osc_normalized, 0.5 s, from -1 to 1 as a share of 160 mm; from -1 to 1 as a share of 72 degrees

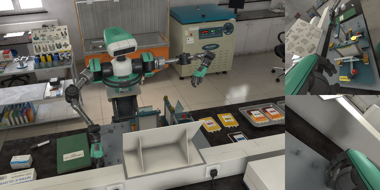R 686 -243 27, 0 0 -100, 100 0 0, 20, tips 15 27 125, 24 62 126, 6 62 126, -10 40 65, -21 39 59. L 386 483 314, 0 0 -100, -50 86 0, 24, tips 15 -27 124, 23 -66 126, 7 -67 125, -10 -40 66, -22 -39 59. Base. Camera 1816 -171 1187, -84 15 -52, 21 98 -4

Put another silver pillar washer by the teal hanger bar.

[-0.035, 0.047, 0.187, 0.000, 0.000, 0.000, 0.92, 0.002, 0.007, 0.000, 0.000, -0.016, -0.001, 0.000, -0.014, 0.007, 0.001, -0.001, -0.022, 0.005, 0.000, -0.016, 0.000, 0.000, 0.000, 0.000, 0.000, 0.000, 0.50, 0.000, 0.000, 0.000, 0.000, 0.000, 0.000, 0.000, 0.000, 0.000, 0.000, 0.000, 0.000, 0.000, 0.000, 0.000, 0.000, 0.000, 0.000]
